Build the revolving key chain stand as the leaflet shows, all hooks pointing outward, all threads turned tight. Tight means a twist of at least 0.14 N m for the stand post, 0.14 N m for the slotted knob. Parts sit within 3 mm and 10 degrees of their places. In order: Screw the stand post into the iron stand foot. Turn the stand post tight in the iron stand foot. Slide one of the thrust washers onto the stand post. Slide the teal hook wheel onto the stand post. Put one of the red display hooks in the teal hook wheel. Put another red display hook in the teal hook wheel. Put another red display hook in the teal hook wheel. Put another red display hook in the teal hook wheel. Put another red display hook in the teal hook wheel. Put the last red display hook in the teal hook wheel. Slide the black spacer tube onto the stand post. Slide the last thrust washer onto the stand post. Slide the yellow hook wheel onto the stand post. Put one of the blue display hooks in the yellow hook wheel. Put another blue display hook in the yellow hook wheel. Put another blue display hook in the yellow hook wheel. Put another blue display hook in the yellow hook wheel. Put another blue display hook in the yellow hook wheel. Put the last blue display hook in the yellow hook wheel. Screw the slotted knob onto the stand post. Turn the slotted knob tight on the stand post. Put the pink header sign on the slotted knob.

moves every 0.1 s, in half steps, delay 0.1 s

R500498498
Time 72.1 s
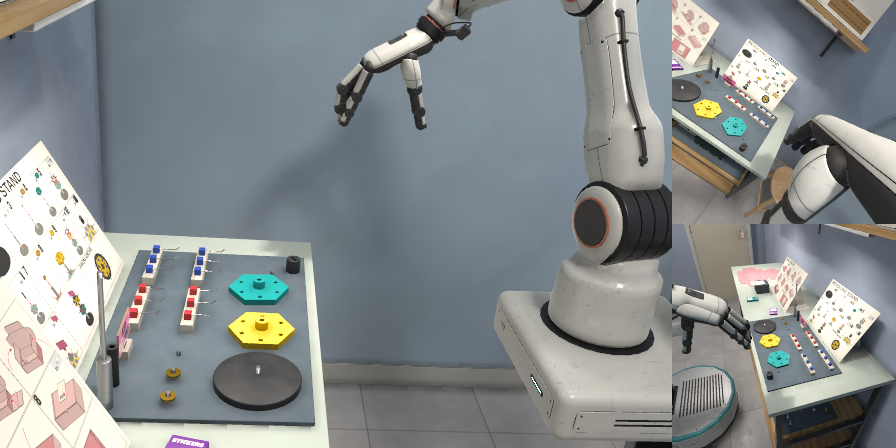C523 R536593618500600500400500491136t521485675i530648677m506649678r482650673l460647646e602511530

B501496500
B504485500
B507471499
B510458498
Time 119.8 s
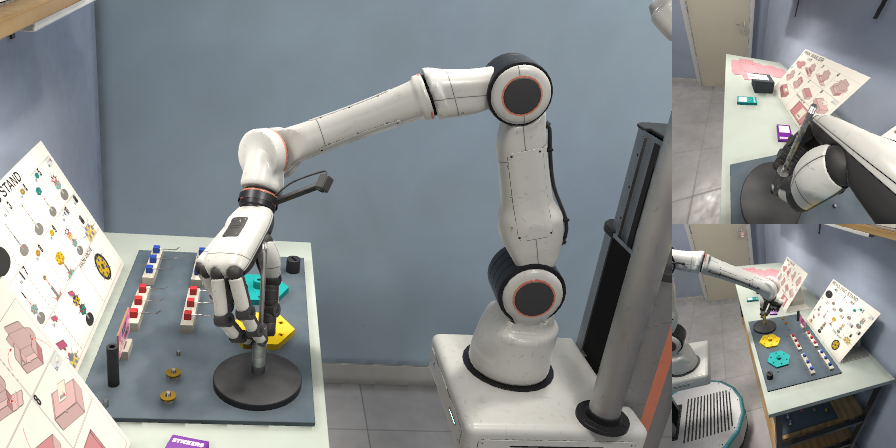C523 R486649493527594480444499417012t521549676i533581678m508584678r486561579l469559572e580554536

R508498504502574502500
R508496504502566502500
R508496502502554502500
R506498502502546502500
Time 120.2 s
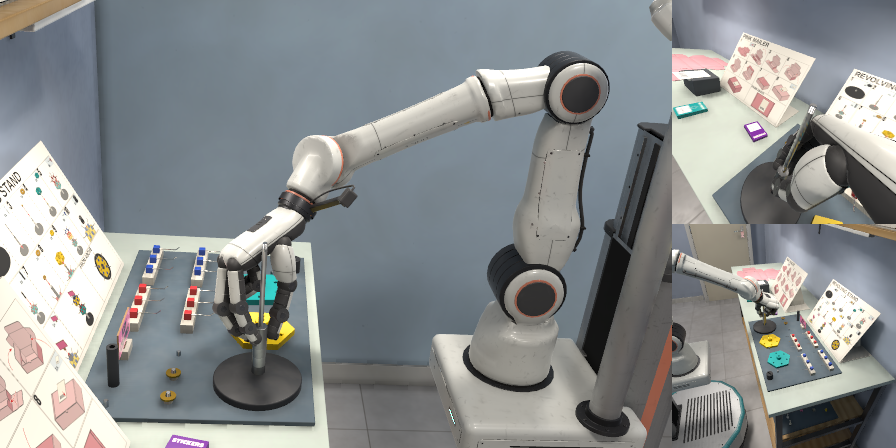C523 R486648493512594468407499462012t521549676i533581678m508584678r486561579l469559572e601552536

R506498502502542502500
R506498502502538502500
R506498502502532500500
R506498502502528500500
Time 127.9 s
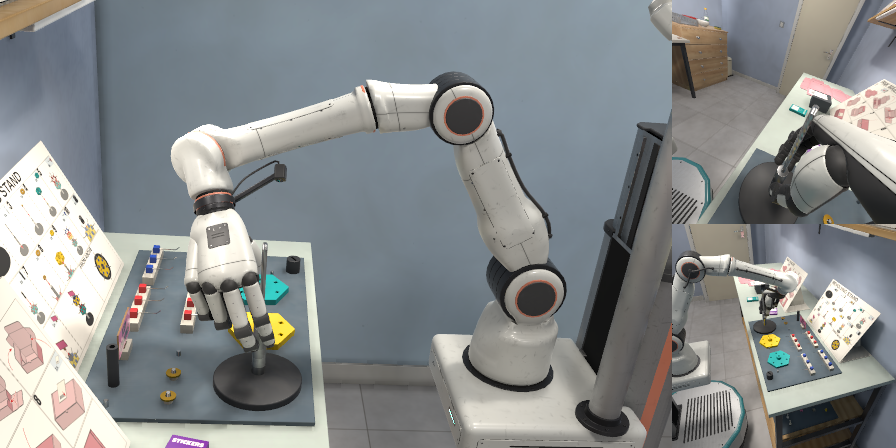C523 R485648493531595503516498401030t521541676i534592678m508592678r486557593l470556584e555564532

R504500498502450496500
R504500498502464496500
R502500500504476498500
hold
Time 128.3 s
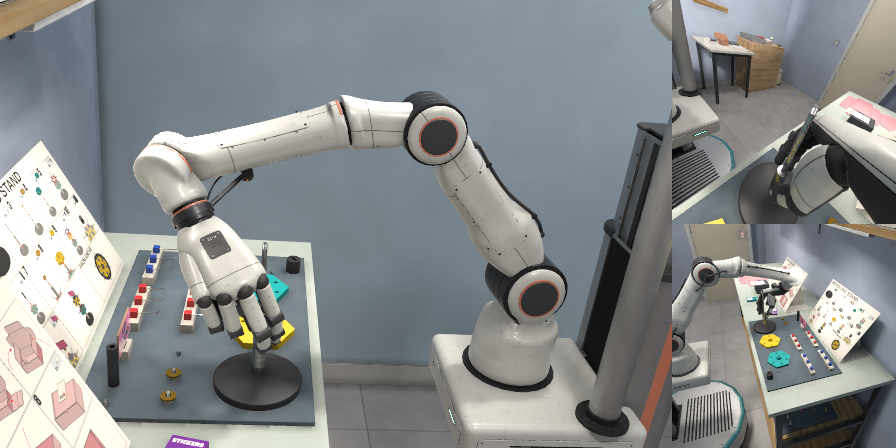C523 R485648492529595514551497414030t521541676i534592678m508592678r486557593l470556584e546571527

R502500502502496498500
R502500502500500498500
hold
hold
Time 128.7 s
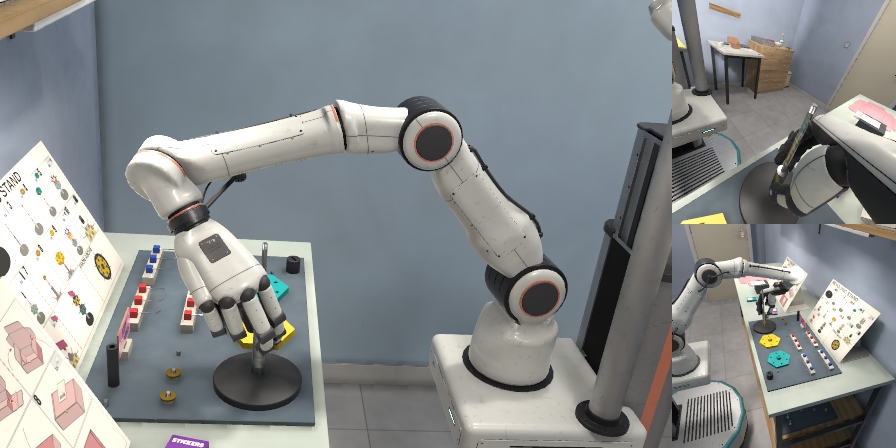C523 R485649492528594517556498417030t521541676i534592678m508592678r486557593l470556584e545573525

hold
Rt500502500i500499500m501497499
R502498502t500505500i500496500m501494499
hold
Rt500504500i500496500m500495500
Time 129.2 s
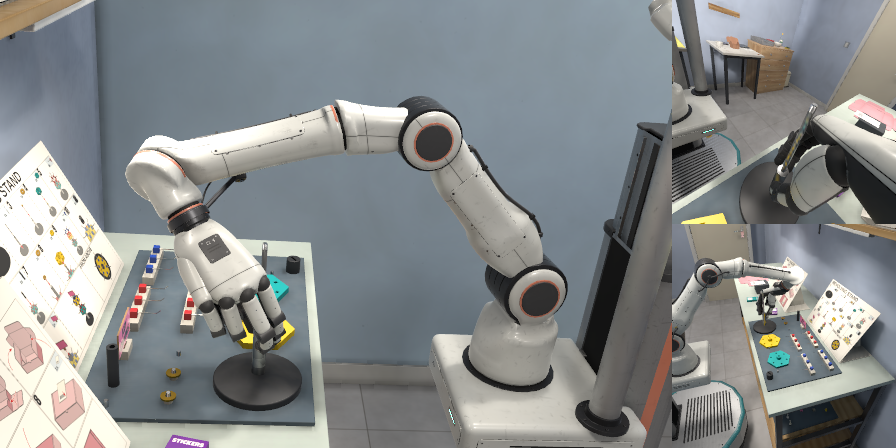C523 R485649492529594517555498417024t521544676i534590678m509588678r486557593l470556584e545573526

Rt500504500i500496500m500496500
Ri500496500m500496500
Rt500504500i500496500m499500500
Rt500499500i500495500
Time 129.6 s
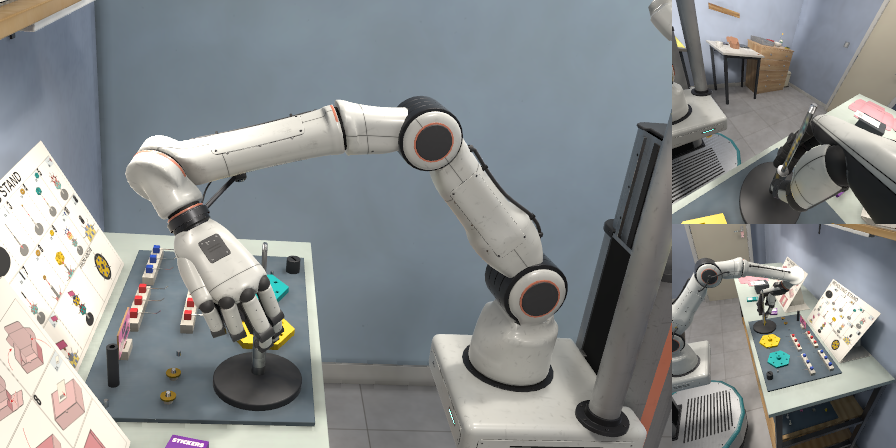C523 R485649492529594517555498417017t521547677i534585678m509585678r486557593l470556584e545573526

Ri500495500m500501500
Rt500502500i499500500m500499500
Rt500508498i499498499m500496499r500500499l500500499
Rt501512497i499497498m500495498r500500496l500500496
Rt501512497i499495498m500495498l501500496
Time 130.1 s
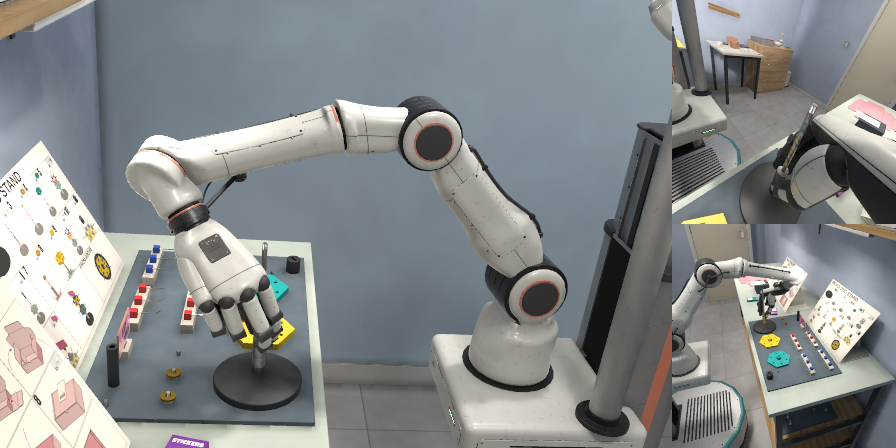C523 R485649493529594517555498417014t521548677i533583678m509585678r486557593l470556584e545573526

Rt501512497i499494498m500494498r500500496l501501496
Rr500500496l501501496
Rr500500496
Rr500501496l500501497
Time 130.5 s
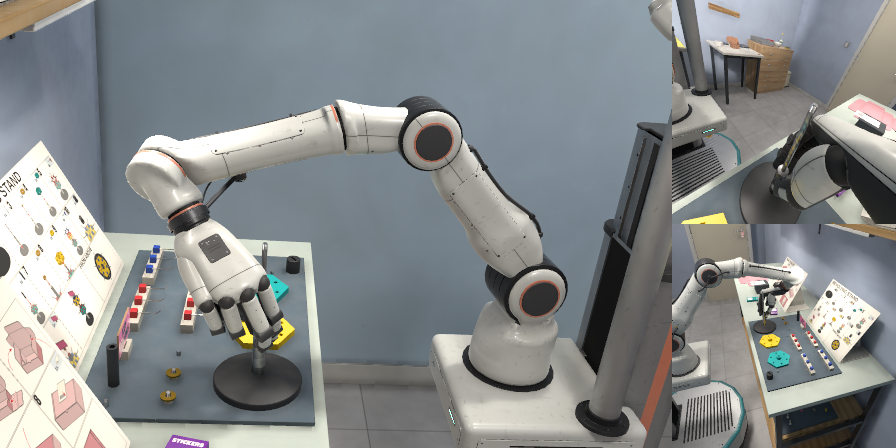C523 R485649493529594517555498417013t521549677i534582678m509585678r486557587l470557578e545573526

R502498502500510500500r500501496l500501497
R502498502500522500500
R502498504500534500500r499501496l500501497
R502498506500546500500t501513496m499494497
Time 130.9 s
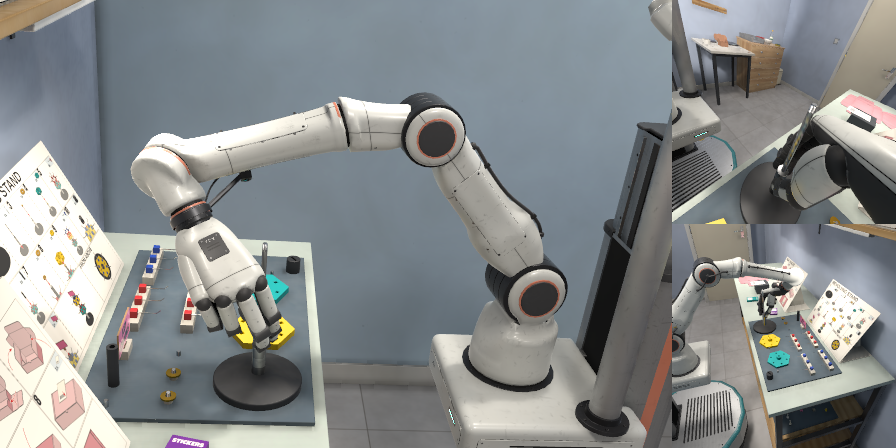C523 R485649493530594515549498413013t521549677i534582678m509585678r486558583l470558575e546571527

R502498506500562502500t501515496i499494498m499493497r499502498l500501498
R502498506498572502500t502516495i499493498m500492497r500502499
R503498508498576502500t502517495m500492497r500502499
R503498508500578504500r500502499
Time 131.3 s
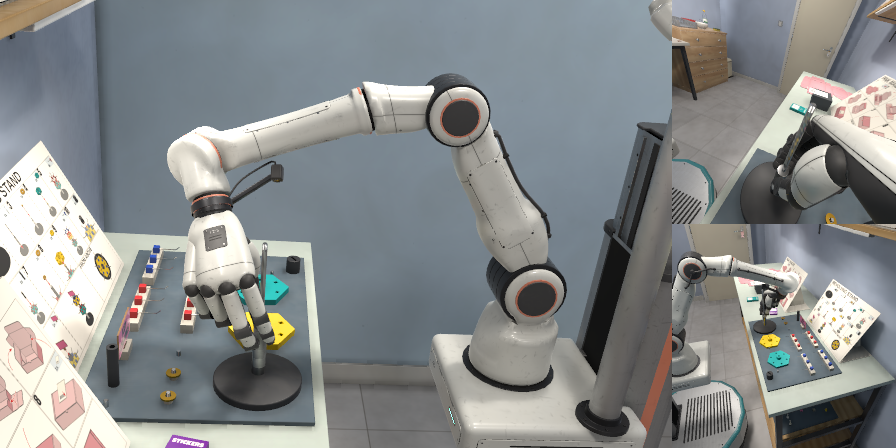C523 R485649493534594499500499400012t521549677i534582678m509584678r486559580l469559573e556564533

R506496506500578504500m499492496
R508496506500578504500
R508498504500578504500
R508498504500578504500
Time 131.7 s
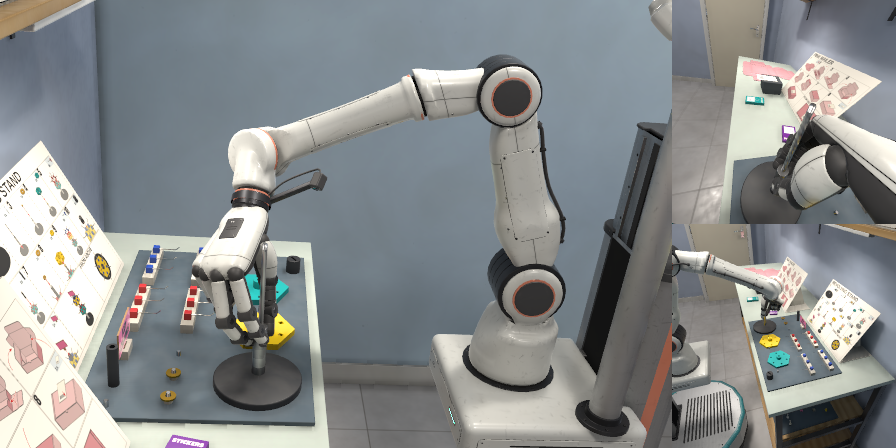C523 R486649493528594481445499416012t521549677i534582678m508584678r486561580l469559573e576555536

R508498504502574502500
R508498502502572502500
R506496500502562504500
R506496500502550504500
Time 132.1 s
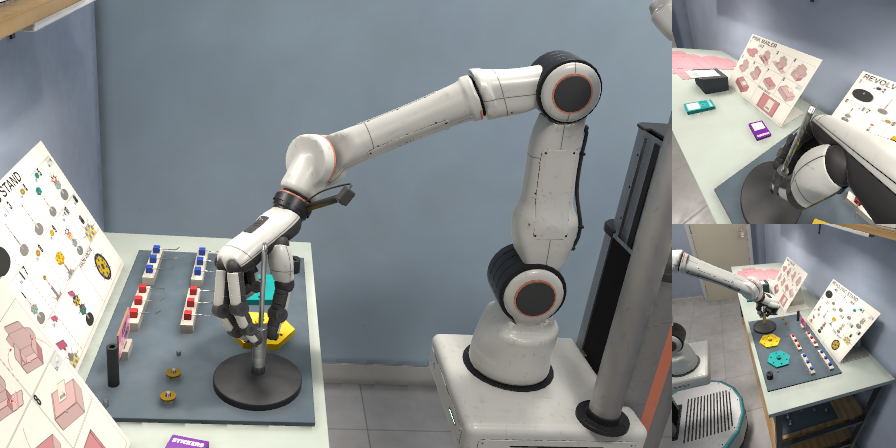C523 R486649493514594469410499457012t521550677i534582678m508585677r486561580l469559573e598552536

R506498500502542502500
R504498500502538500500
R504498500502534500500
R504498500502530502500
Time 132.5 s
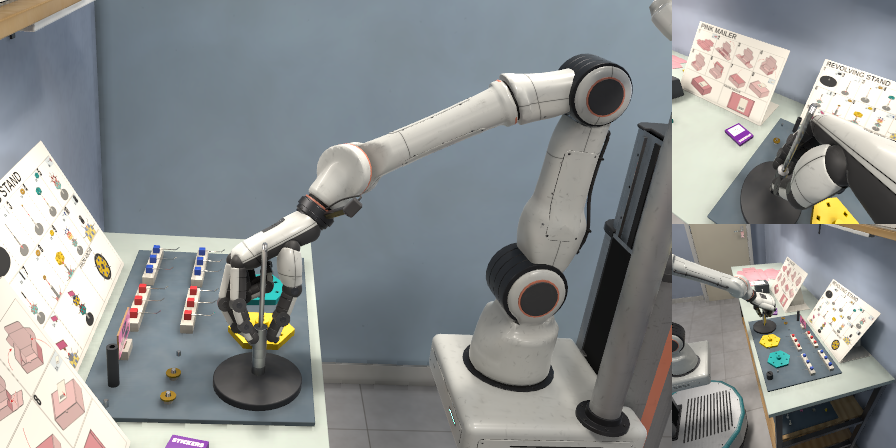C523 R486649493504594467401499484012t521550677i534582678m508585678r486561580l469559573e611552538

R504498500502526502500
R504498502502526500500
R502498502500528498500
R502498500500528500500
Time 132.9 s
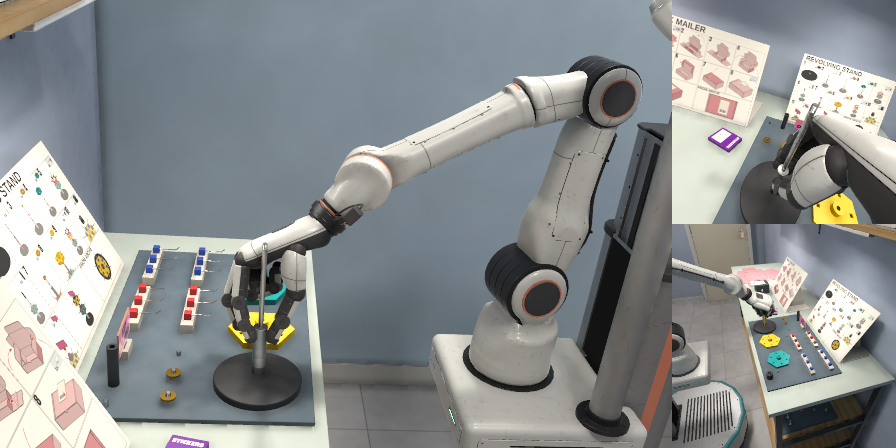C523 R486649493496595468400498508012t521550677i534582678m508585678r486561580l469559573e616553540

R504498500500528500500
R504498500500528500500
R502498500500530500500
R502498500502530500500
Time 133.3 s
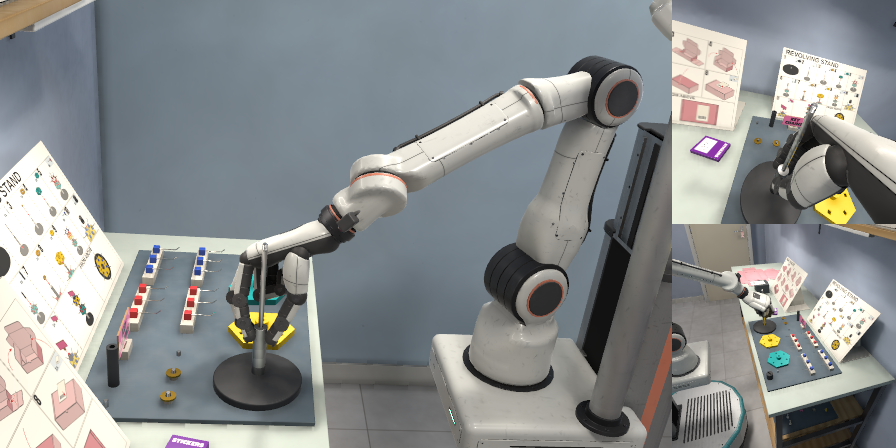C523 R487649492489594469404498529012t521550676i534582678m508585678r486561580l469559573e617553543

R502498500502530498500
R502498500500540498500
R504498500500554500500
R504498498500564500500i498492497
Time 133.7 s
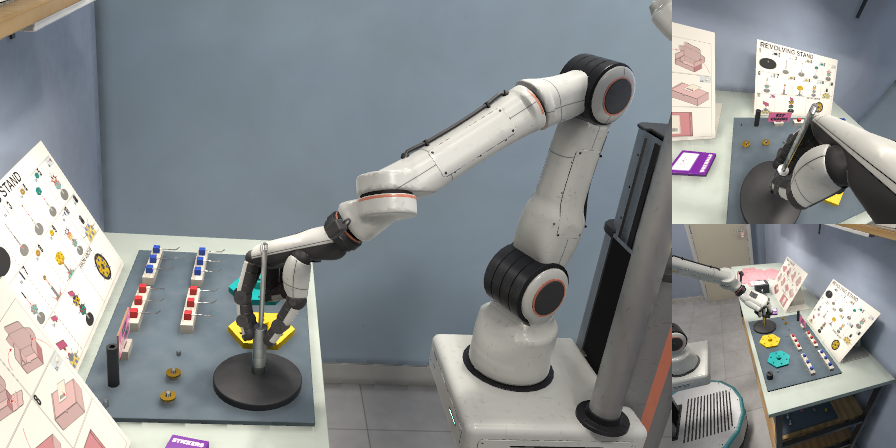C523 R487649492481594473416498554012t521550677i534582678m508585678r486561580l469559573e614553544

R502498496500570500500
R502498496500574500500
R502498496500576498500
R502498496500578498500
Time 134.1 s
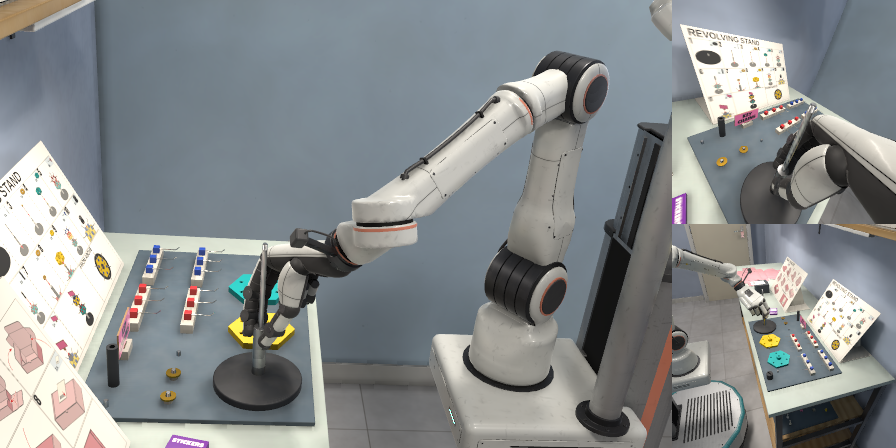C523 R486649492469594487455498589012t521550677i534582678m508585677r486561580l469559573e601552537

R500498498500578498500
R500498498500578498500
R500498498500578498500
R500498498500578498500
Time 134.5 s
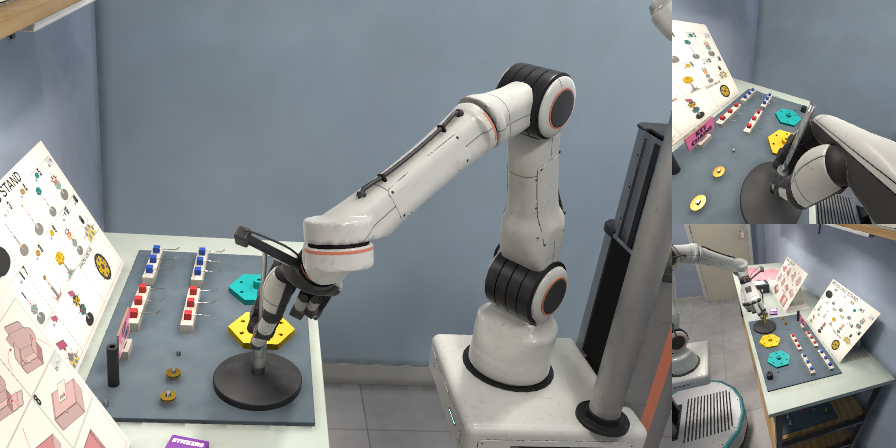C523 R486649492467594506512498599012t521550677i534582678m508584677r486561580l469559573e584555521

R498498498498576498500
R498498500498572498500
R500498500498562498500
R500498500498552500500
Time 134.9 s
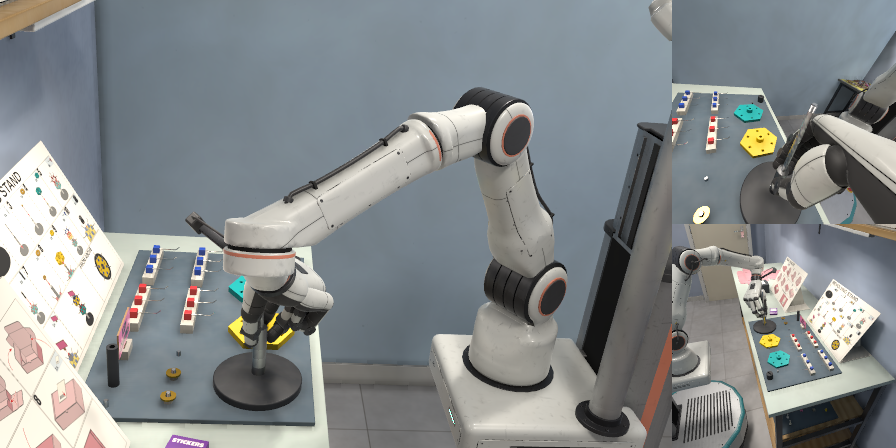C523 R486649492474594521558498582012t521550677i534582678m508584677r486561580l469559573e566563509

R502498502500538500500
R502498502500524500500
hold
R504498502498502500500
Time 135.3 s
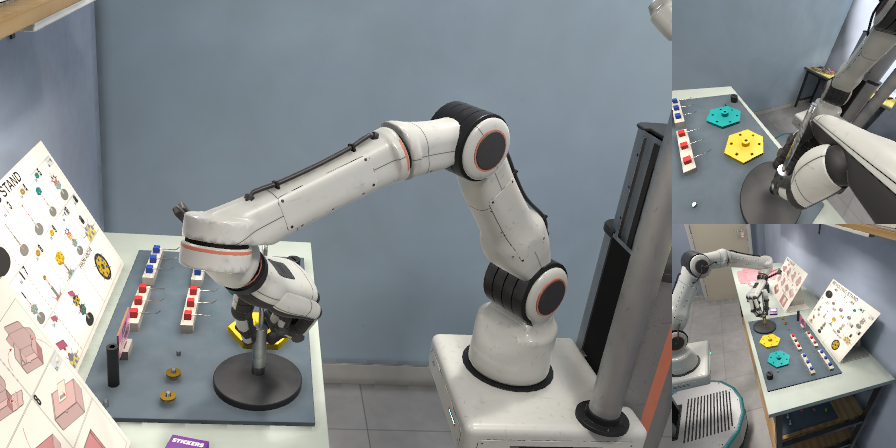C523 R486649492482594528580498560012t521550677i534582678m508584677r486561580l469559573e558569507

Rt501515495i498493498m500494498
Rt501517494i498492497m500493497
Rt500510497i499495498m500496498
Rt500502500i500499500m500499500
R504498502500494500500t500499500i500501500m500501500
R504498504500484500500t500499500i500502500m500502500
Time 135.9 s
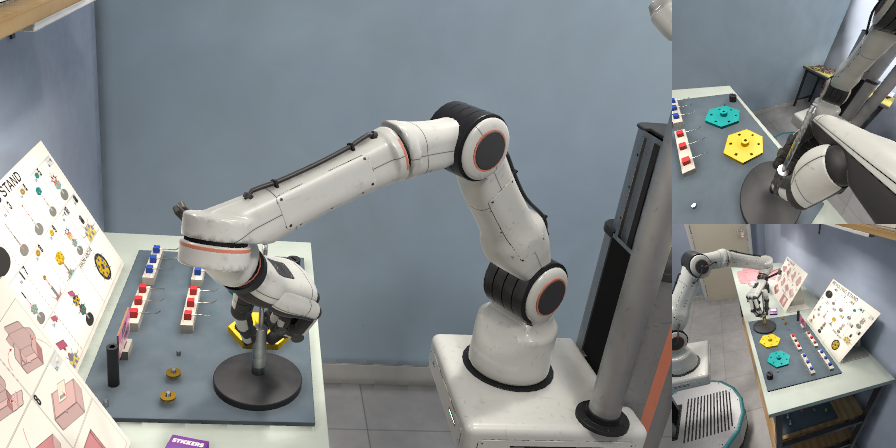C523 R486649492482594528580498559013t521549677i534582678m508584677r486561580l469559573e558569507

R506498504500474500500t500498500i500502500m500502500
R506498504500462500500t500498500i500503500m500503500
R506498504500448500500t500493499i500507500m500507500r500499502l501498503
R506496504500434500500t500493499i500507500m500505500r500495505l501496504
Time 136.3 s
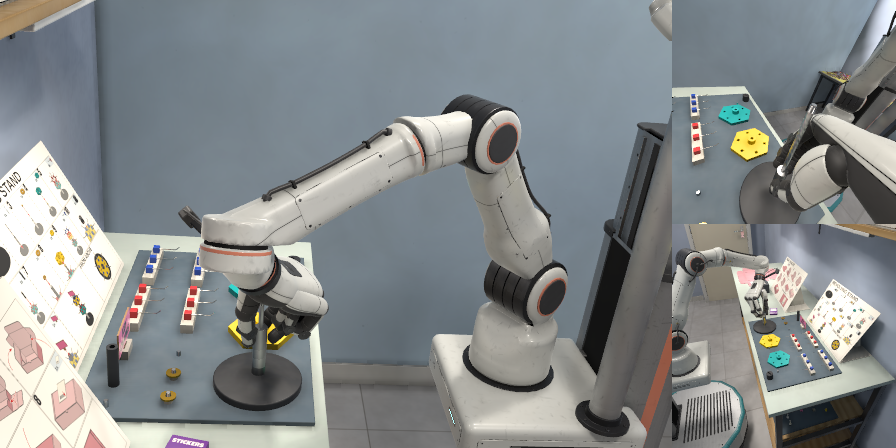C523 R486649492478594525571498570018t522546677i534584678m508586678r486561580l469559573e563565508

R506496506500426500500t500496500r500497509l501498507
R506496506500424500500r500499505l500499505
R503496508500422500500r500500504l500500503
R504496506500422500500m501500500r500500503l500500502
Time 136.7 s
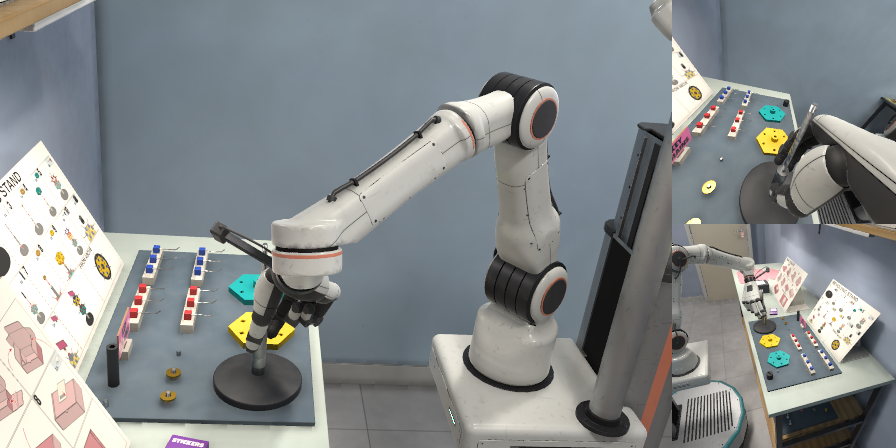C523 R486649492468594509521498598030t521540677i534592678m508592678r486557588l469556579e578557517

R504496506500424500500r500499504l501500502
R502496508500424500500l501500502
R499496510500424500500r500500503l501500502
R500496508500422500500l500500503
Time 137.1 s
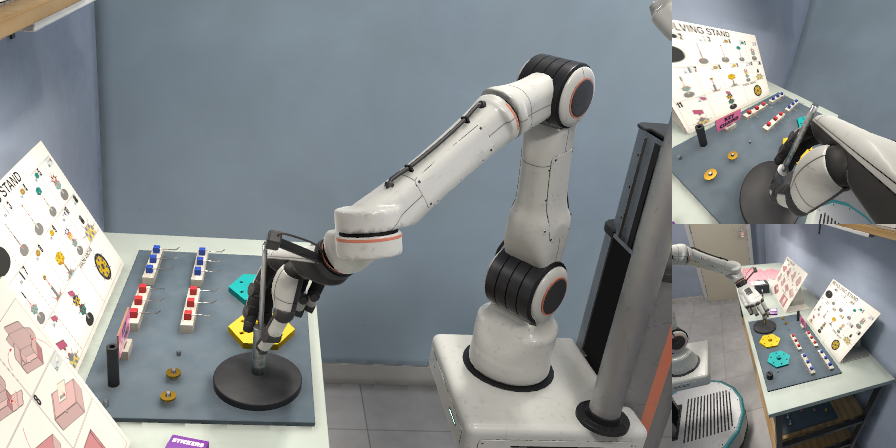C523 R486649492469595490464498593030t521541677i534592678m509592677r486556591l470556582e595552532

R500496508498424502500r500501502
R500496508498430502500
R500498508500438502500
R498496506500450502500
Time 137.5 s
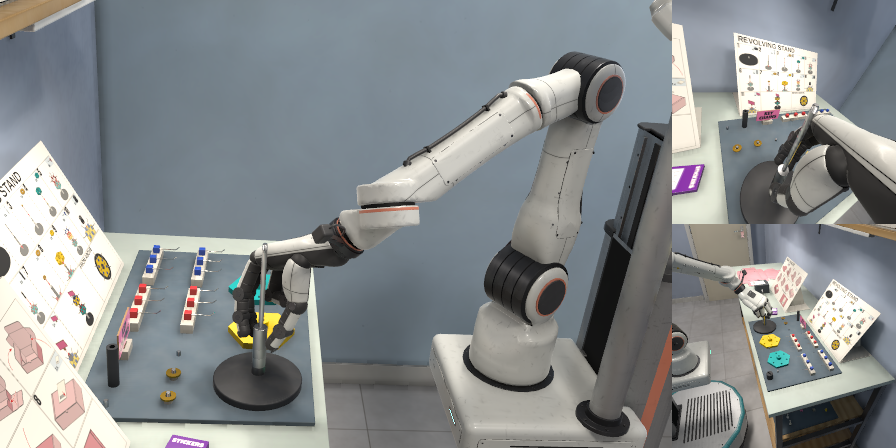C523 R487649492480595475420499560030t521541677i534592678m509592677r486557594l469556584e611552543

R498496506498464502500
R498496504498470502500
R498498504500472500500
R498498504500472500500
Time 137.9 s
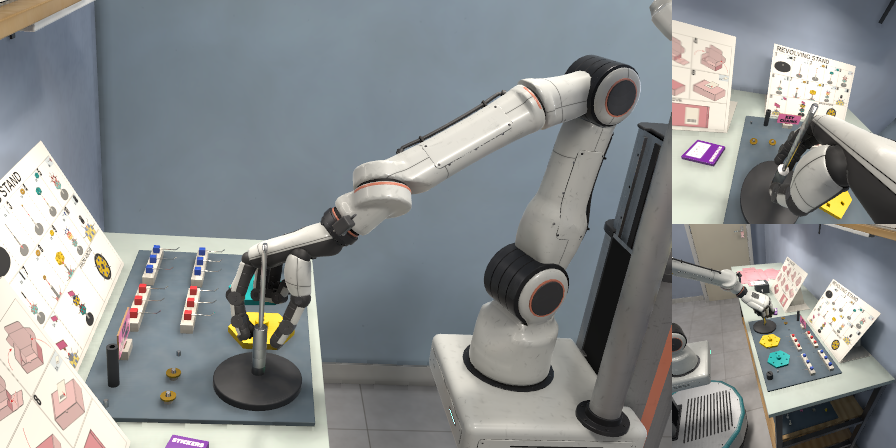C523 R487649492487595470406498535030t521541677i534592678m509592677r486557594l469556584e616553543

R498498504500472500500
R498498504498474500500
R498498504498474502500
R498498504500472502500
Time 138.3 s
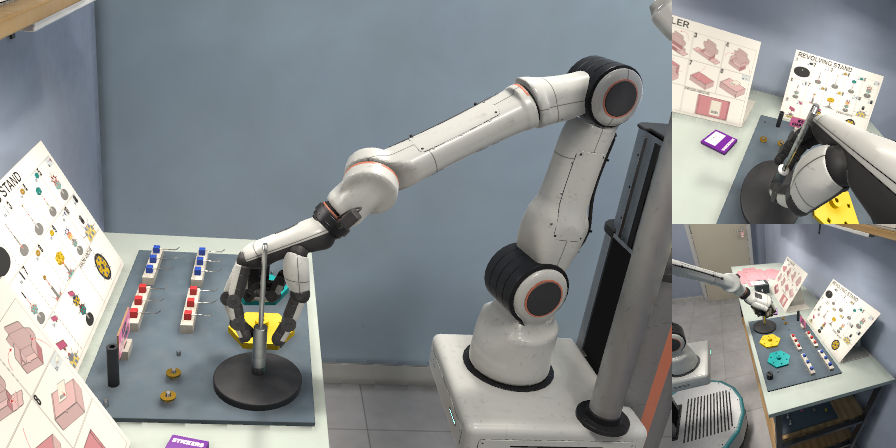C523 R487649492494595468401499514030t522541677i534592678m509592677r486557594l469556584e616553541

R498498502500472500500
R498498502498474500500
R498500502498470500500
R498498500500464500500
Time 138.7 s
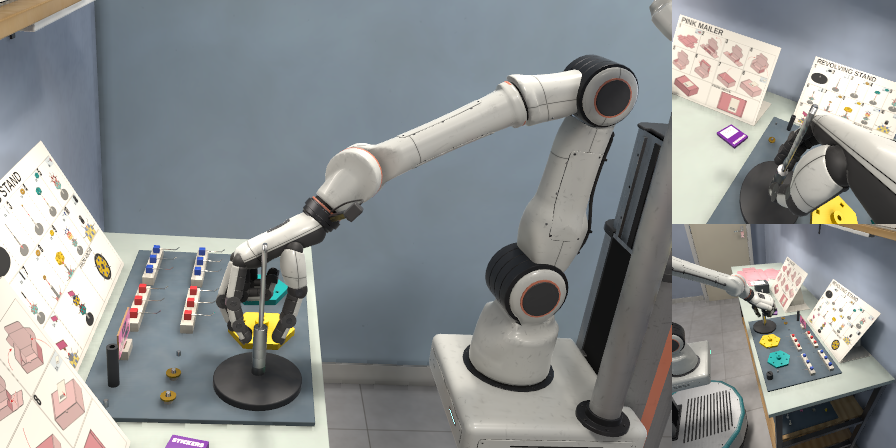C523 R486649493501595468400498492030t521541677i534592678m509592677r486557594l469556584e613552539

R496498500500458500500
R496498500498458500500
R496500502498448500500
R498500502498436500500
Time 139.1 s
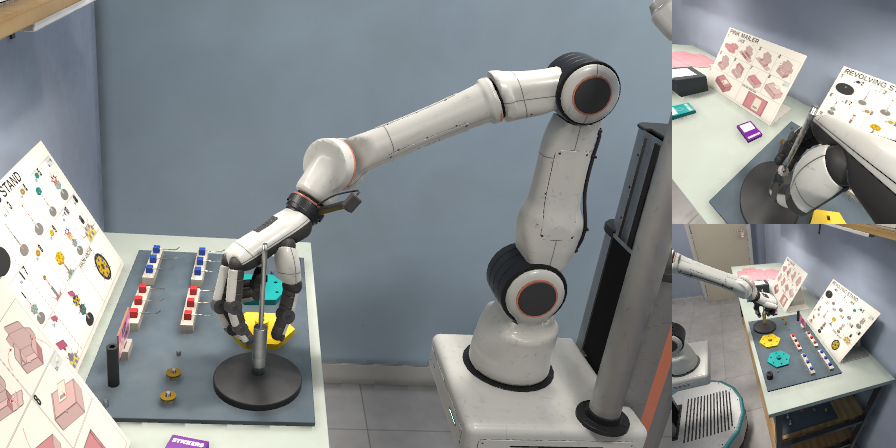C523 R486648493510595469407498463030t522541677i534592678m509592677r486557594l469556584e604552537

R496500500498428500500
R496500498500424498500
R496502498500422498500
R496502498500422498500
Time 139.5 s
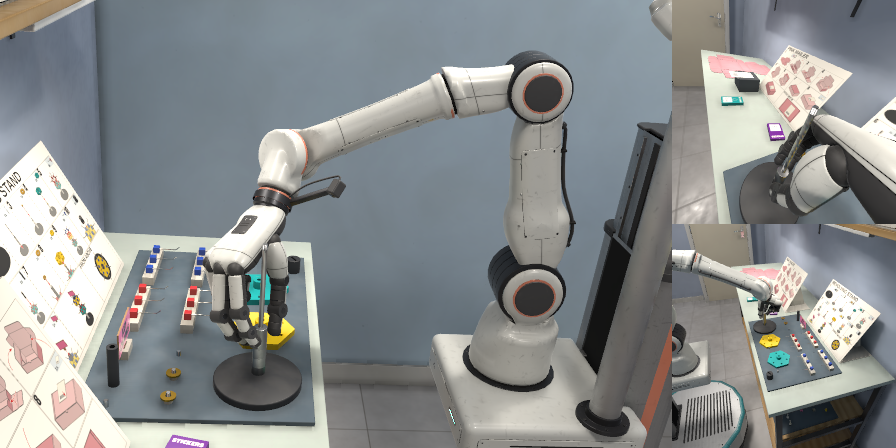C523 R486648493523595478437498422030t522541677i534592678m509592677r486557594l469556584e584553536

R498502498500422498500
R498500496500420496500
R500500496500422496500
R500502494500422496500
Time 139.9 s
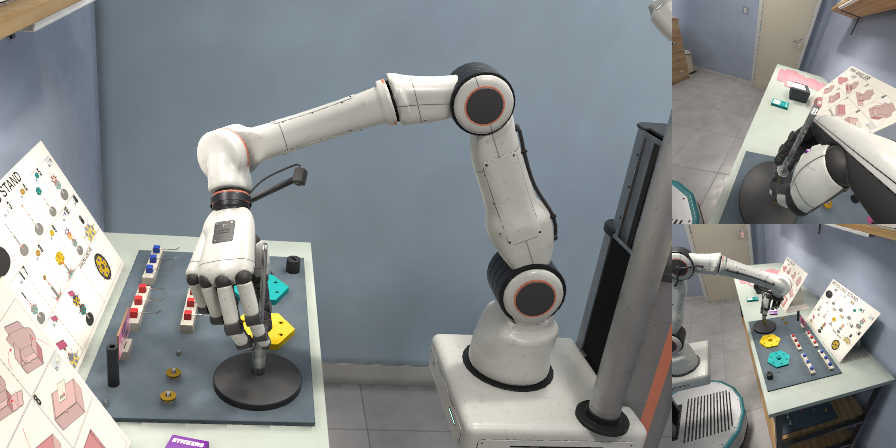C523 R485648493531595495490498400030t522541677i534592678m509592677r486557594l469556584e563560534

R502502496502432496500
R502502496502440496500
R504500498502454498500
R504500500504466498500
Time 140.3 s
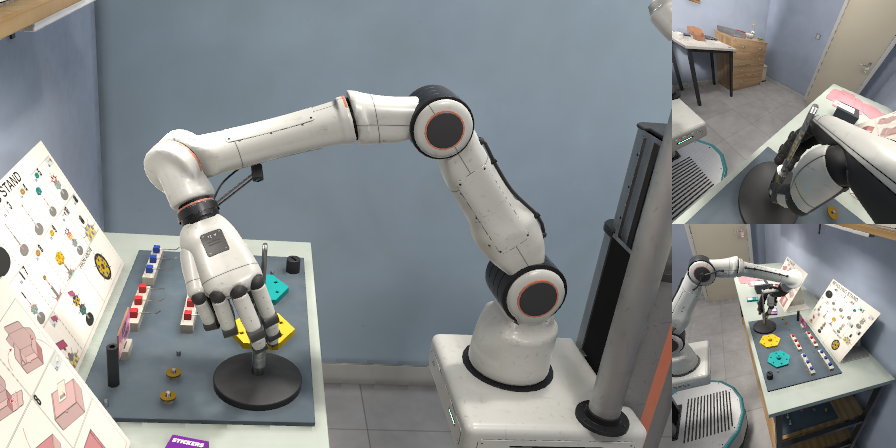C523 R485649493530595511541497409030t522541677i534592678m509592677r486557594l469556584e548569529

R502500500504480498500
hold
hold
hold
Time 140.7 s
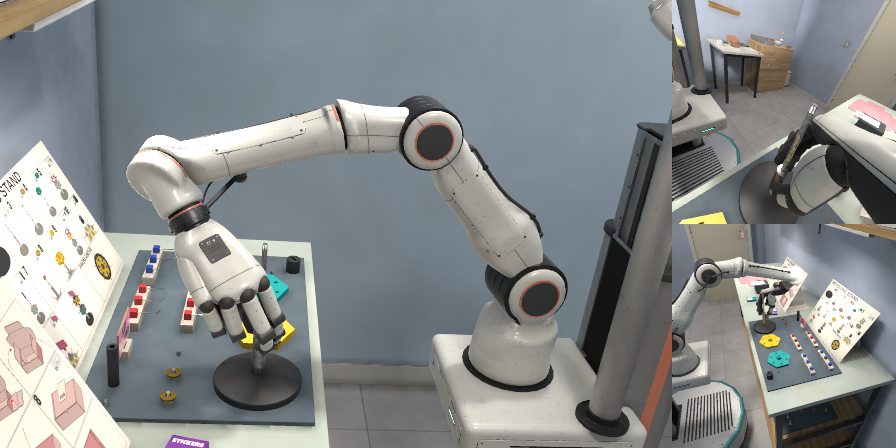C523 R485649492528595517555498417030t521541677i534592678m509592677r486557594l469556584e545572525

Rt500502500i500499500
Rt500506500i500495500m500496501
R504496502m500496500
Rt500505500i500495500m500495500
Rt500505500i500495500m500494500
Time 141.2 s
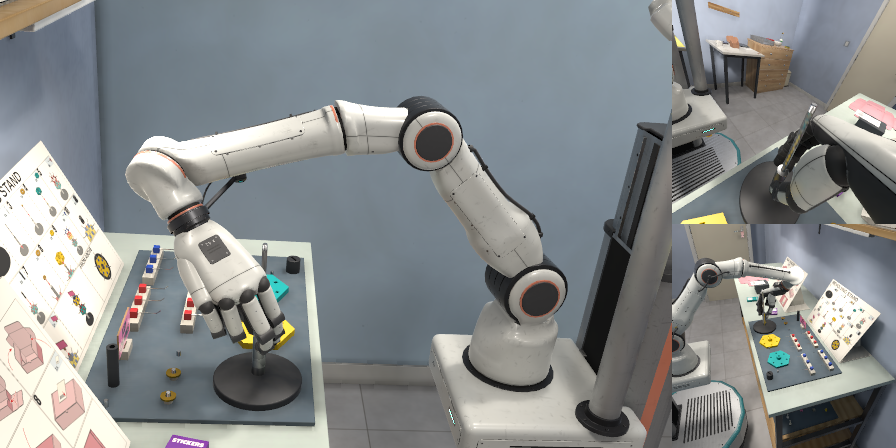C523 R485649492528594517555498417022t522545677i534588678m509589678r486557594l469556584e545572525

Rt500505500i500495500
Rt500500499i500494500m500499500
Ri500494500
R502500502t500503499i499499500m500498499
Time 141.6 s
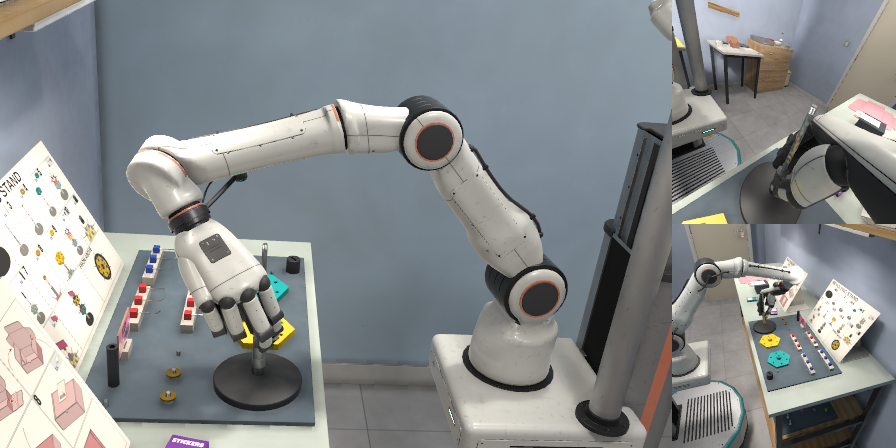C523 R485649492528594517555498417015t522547677i534582678m509585679r486557594l469556584e545572525

Rt500511498i499498498m499495498r500500498l501500499
Rt501516497i498496498m499493498r500500496l501501496
Rt501515496i499494498m499493497
Rm500492497r500500496l501501496
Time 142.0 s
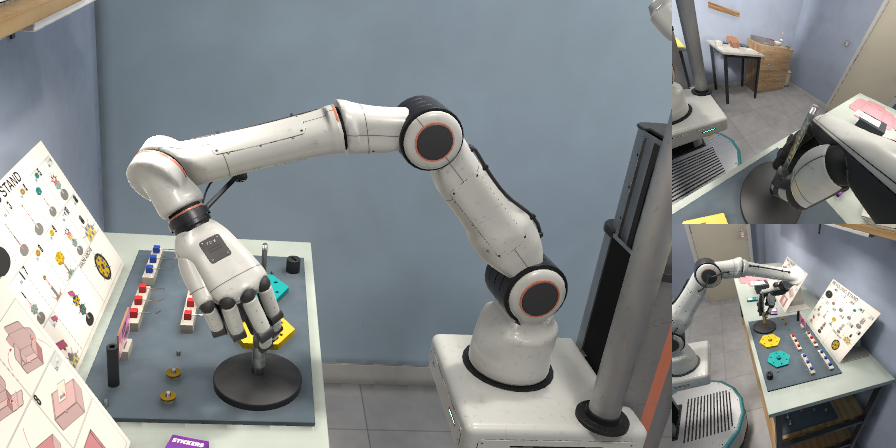C523 R485649493528594517555499417013t521549677i534582678m509585678r486557592l470556583e545572526

Rt501514496i499493498m500491497r500500496l501501497
Rr500500496l501501497
R502498502500508500500r499501496l500500497
R500500502500518500500r499501496l500500497
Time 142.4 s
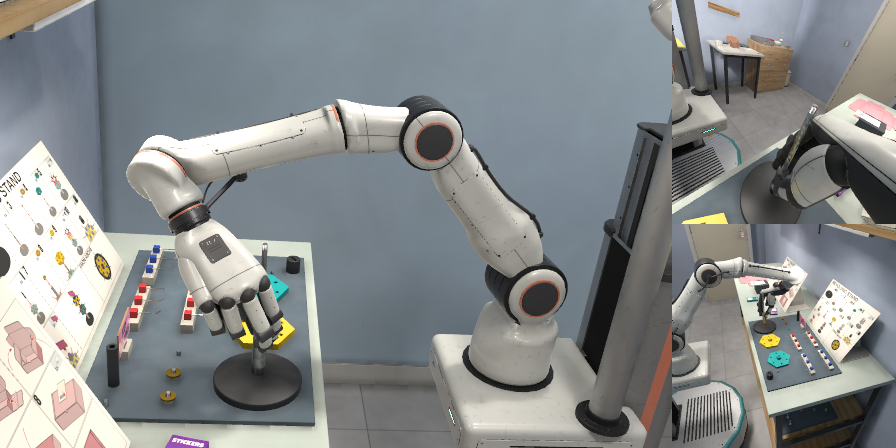C523 R485649493528594517555498417012t522549677i534581678m509585678r486557587l470558578e545572526

R500500504498532500500
R502498504498544500500t501515495r500501496l500501497
R502498506500558502500t501517494i498493497m499491496l500501497
R502498506500570502500t501518494i498492497r500501497
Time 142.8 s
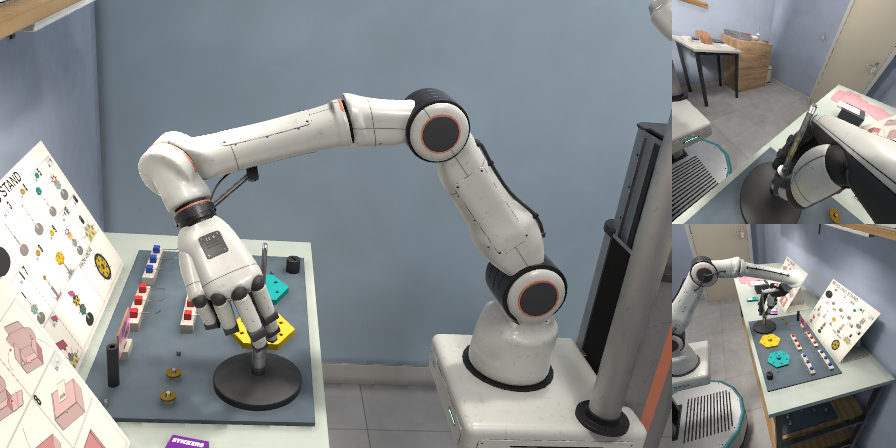C523 R485649493532594510535498406012t522549677i534581678m509584678r486558583l470558575e549569529

R503498508500576502500r500502498l500501498
R503498508500576504500
R504498506500578504500r499502499
R506498506500578504500
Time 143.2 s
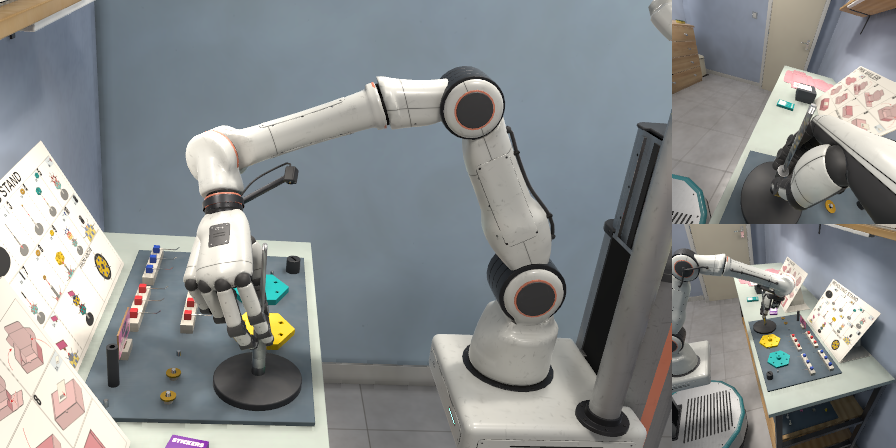C523 R486649493533594493482499402012t521549677i534581678m509584678r486560580l469559572e564560535

R506498506500578504500
R506498506500578504500
R508498504500576502500
R508498504502572502500
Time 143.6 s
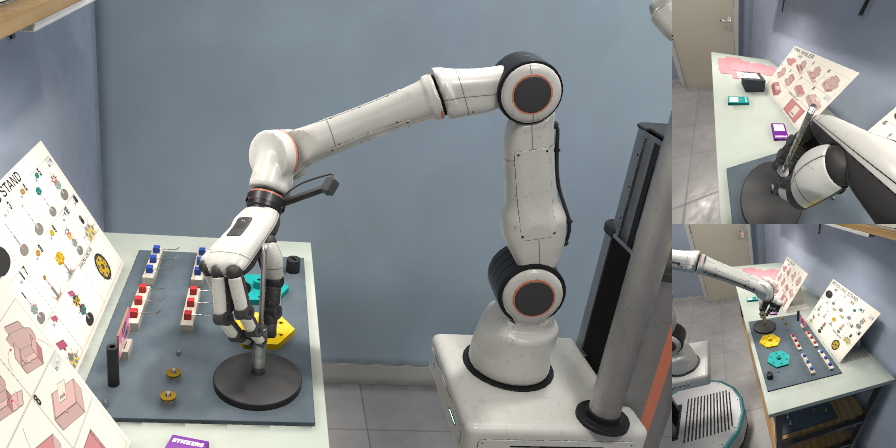C523 R486649493524594475430499428012t521549677i534581678m509584678r485561579l469560572e587553536

R506498502502564502500
R506498502502550502500
R506498502504542502500
R506500502504540502500
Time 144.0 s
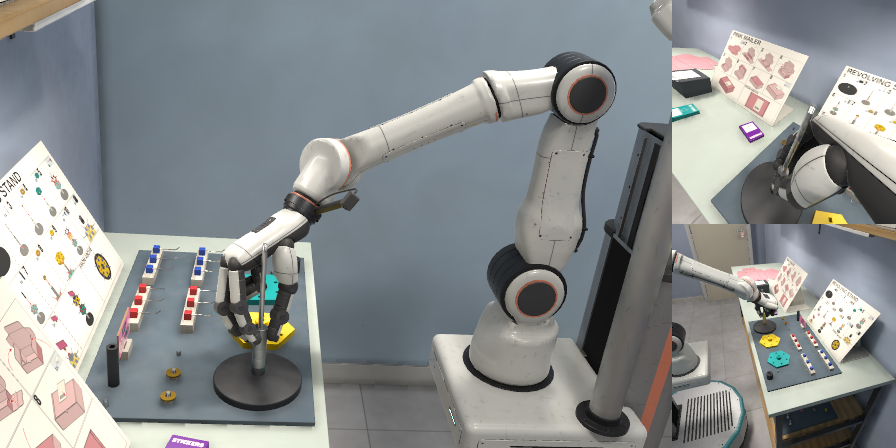C523 R486649493510594467405499468012t521550676i534581678m509585678r485561579l469560572e605552537

R504498502502536500500
R504498502502530500500
R504500502502526500500
R504500502502526500500
